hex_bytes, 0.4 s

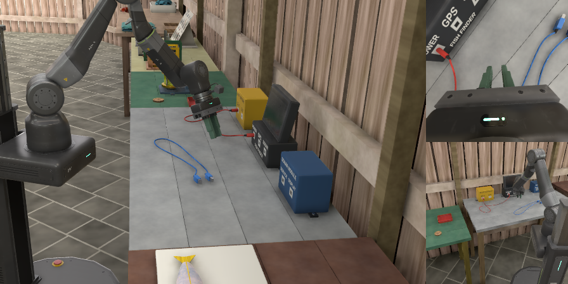R 28 606 1632, 35 90 -26, -61 1 -79, 21. Base. Camera 679, 1 36 93, 100 -3 0

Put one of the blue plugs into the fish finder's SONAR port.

A48C959836B0802AAED00800800800
